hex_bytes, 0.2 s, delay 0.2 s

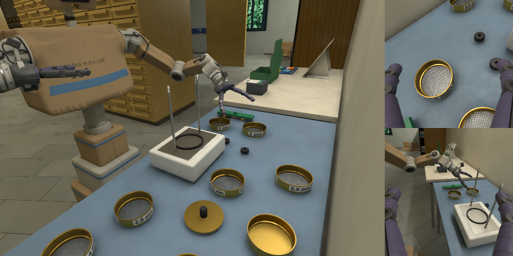R -338 97 613, 74 7 67, 67 -1 -74, 126, tips 0 -74 146, 0 74 147. L 179 326 860, 43 54 -72, -90 21 -38, 126, tips 0 75 146, 0 -74 147. Base. Camera 461, -3 44 90, 100 6 0

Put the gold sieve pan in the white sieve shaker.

8008008008008008000008008008008008008008028878677DF7D9722000800800800800800800800800800
